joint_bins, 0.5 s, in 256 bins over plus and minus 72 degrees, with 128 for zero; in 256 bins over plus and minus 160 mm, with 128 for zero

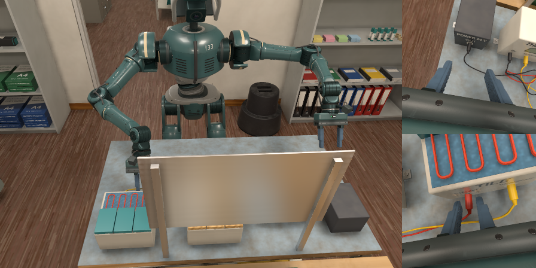R joints 65 39 -70 83 -132 68 46, 631 -231 58, 53 -2 -85, -1 -100 1, 26. L joints 93 77 -92 88 -96 54 11, 562 486 176, 60 -2 -80, -3 -100 0, 60. Torso joints 413. Base. Camera 1342 -88 913, -76 7 -64, 9 100 1

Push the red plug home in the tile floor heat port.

127 127 128 125 127 125 127 61 128 128 128 128 128 128 128 138 128 128 128 128
